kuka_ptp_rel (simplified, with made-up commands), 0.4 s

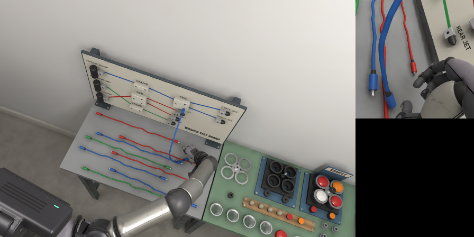R joints 119 57 5 62 16 -48 -102, 504 -440 54, 5 5 -100, 77 64 7, 13, tips 14 21 91, 15 58 92, 5 36 62, -8 34 56. Torso joints 843. Base. Camera 4 -310 1443, 45 -3 -89, 15 -98 11

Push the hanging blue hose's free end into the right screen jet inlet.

PTP_REL {A1 -3.80, A2 1.11, A3 2.56, A4 -0.64, A5 3.03, A6 0.45, A7 1.02}
GRIP(8.5)
SET_thumb({thumb_x 0.0, thumb_y 3.7, thumb_z 0.0})
SET_index({index_x 0.0, index_y -3.7, index_z 0.1})
SET_ring({ring_x 0.0, ring_y 0.0, ring_z -1.1})
